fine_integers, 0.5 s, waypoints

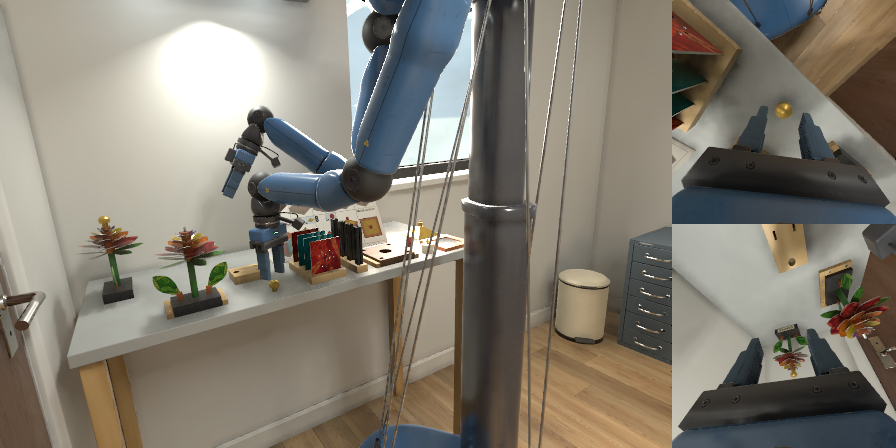R 529 -278 253, 49 12 -86, -24 97 0, 62. L 414 -131 55, 0 0 -100, 58 81 0, 45. Base. Camera 317 809 393, -8 -97 -23, -99 10 -6
52853,-27822,25319,-3169,25972,893,6229,41353,-13121,5461,-9627,-29886,-32,4493,0,0,0

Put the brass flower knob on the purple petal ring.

52868,-27798,25319,-3170,25973,891,6229,41316,-13046,2086,-9624,-29885,-29,4493,6,3,0
